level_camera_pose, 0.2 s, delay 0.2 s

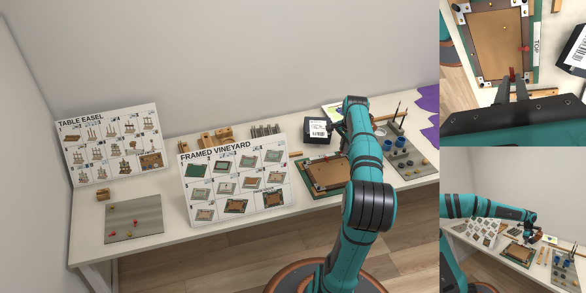R 442 1116 1075, -2 100 1, -34 -1 94, 13. Base. Camera 2008, -5 70 71, 100 6 0
R611779519498600501466499594013 B500500500

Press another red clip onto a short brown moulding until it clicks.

R625790514500600500469500595000
